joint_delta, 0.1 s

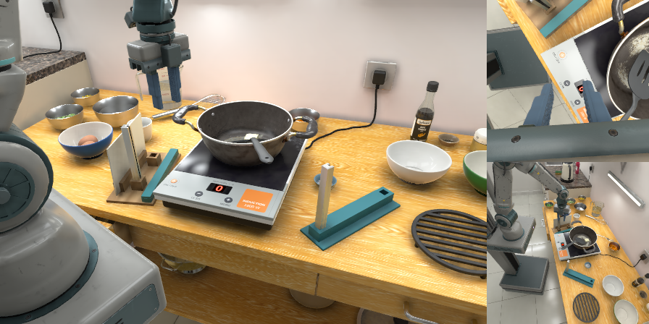R joints 5 12 28 124 -7 46 -61, 420 131 265, -1 0 -100, 100 -4 -1, 36. Torso joints 549. Base. Camera -6 -428 552, 64 54 -55, 63 -77 -3

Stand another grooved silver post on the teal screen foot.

R480510527497492497456500 B500500500
